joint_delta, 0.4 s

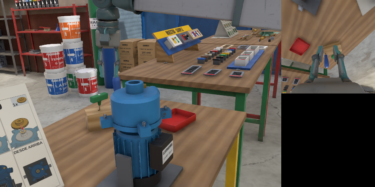R joints -2 98 238 238 -2 -92 59, 1000 31 259, 10 -3 -99, 83 55 7, 30. Torso joints 613. Base. Camera 490 680 451, 50 -81 -31, -86 -51 -5

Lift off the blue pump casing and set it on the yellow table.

R459532467467510435254493 B500500500
